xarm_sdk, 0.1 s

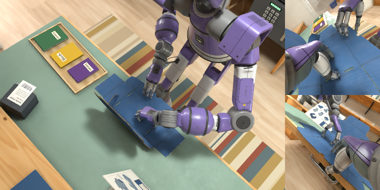R 269 -43 747, 42 18 -89, 82 36 45, 52, tips 15 14 124, 21 80 125, 4 80 125, -13 80 122. L 393 57 752, 0 0 -100, -4 100 0, 53, tips 16 -13 124, 21 -81 125, 4 -81 125, -13 -80 121. Base. Camera 961 435 2167, -40 -30 -87, -70 71 7
right.set_servo_cartesian([269.0, -43.0, 746.6, 153.0, 0.1, 113.6])
right.set_gripper_position(457)
right.move_thumb(15.4, 13.6, 124.2)
right.move_index(21.4, 80.2, 125.1)
right.move_middle(3.6, 80.4, 124.9)
right.move_ring(-12.7, 80.4, 121.8)
left.set_servo_cartesian([392.5, 56.5, 752.1, 179.9, 0.1, -177.4])
left.set_gripper_position(471)
left.move_thumb(15.6, -12.7, 124.4)
left.move_index(20.8, -81.2, 125.0)
left.move_middle(4.1, -80.6, 124.9)
left.move_ring(-12.6, -80.5, 121.5)
base.move(0.0, 0.0, 0.0)

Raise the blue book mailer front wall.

right.set_servo_cartesian([283.7, -42.3, 753.5, 153.6, -0.2, 113.6])
right.set_gripper_position(454)
right.move_thumb(15.4, 13.5, 124.2)
right.move_index(21.4, 80.3, 125.1)
right.move_ring(-12.8, 79.7, 121.8)
left.set_servo_cartesian([391.3, 58.0, 739.2, 179.9, -0.2, -177.3])
left.set_gripper_position(473)
left.move_thumb(13.6, -15.7, 124.4)
left.move_index(20.9, -84.8, 125.2)
left.move_middle(3.7, -83.0, 126.0)
left.move_ring(-12.6, -80.7, 121.5)
